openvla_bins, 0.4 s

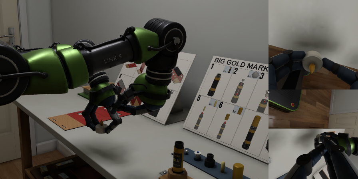R -25 64 786, -56 54 63, -52 -82 24, 0, tips 0 24 140, 12 23 157, -12 26 158. L -96 127 922, -2 97 26, 76 18 -62, 29, tips 0 23 128, 12 -23 130, -12 -23 130. Base. Camera 1236, 2 -97 -26

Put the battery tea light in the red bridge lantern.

128 128 127 128 128 128 0 128 128 128 128 130 128 128 129 126 128 128 127 128 128 128 30 128 128 128 128 128 128 128 128 128 125 160 124
